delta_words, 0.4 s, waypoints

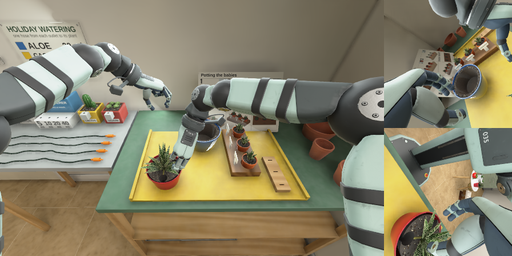R -41 385 317, -40 87 28, -16 23 -96, 51, tips 13 7 104, 20 71 106, 5 71 105, -8 34 55. L -111 287 459, 8 99 7, -94 10 -33, 36, tips 13 -15 104, 20 -64 105, 5 -64 105, -8 -34 55. Base. Camera 550, 0 64 76, 100 0 0

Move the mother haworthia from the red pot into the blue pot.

R left 16 near 5 tipaway 3 ccw 5 tipleft 1 close 1t500500500i500500500m500500500r500500500 L right 0 tipaway 0 open 1t500500500i500500500m500500500r500500499 B500500500
